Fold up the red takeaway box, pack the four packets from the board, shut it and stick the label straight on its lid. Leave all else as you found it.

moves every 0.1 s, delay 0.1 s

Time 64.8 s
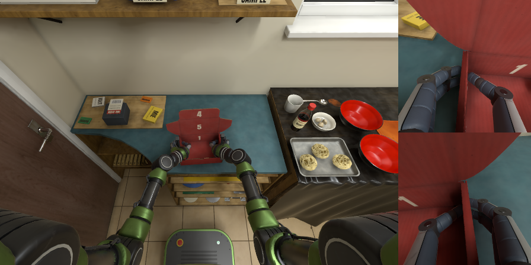C557 R525719378498562578600497504003t500492643i512512645m488512645e553657255 L474717374493561579600501508009t500513644i512487646m488487644e444657249 E500557

L500513503t500497499i500503499m500499501
L500513502m500498501
Lm500499501
L500511502
hold
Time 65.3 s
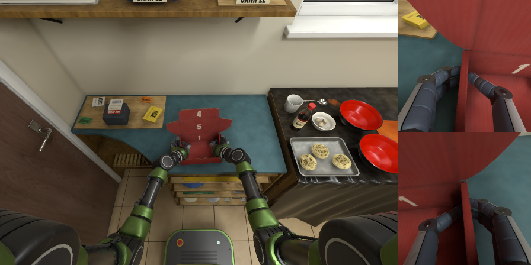C557 R525719379498562578600497504003t500492643i512512645m488512645e553657255 L474718375491561579600503508008t500512644i512487646m488485645e444657250 E500557

hold
hold
hold
Lt500496499i500505499m500502500
Lt500487495i500512496m500509497
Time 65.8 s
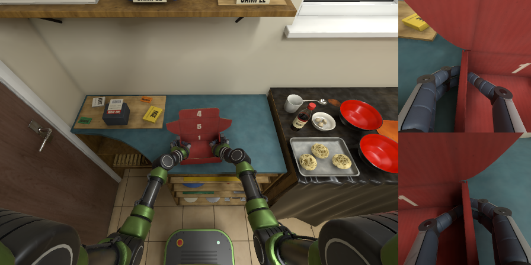C557 R525719379499562579600496505003t500492643i512513646m488512645e553657255 L474718375492561579600504508008t500511644i512487646m488486645e444657250 E500557

Lt500478488i500519491m500516493
Lt500477486i500521490m500517492
Lt500477486i500522490m500517492
Lt500478487
hold
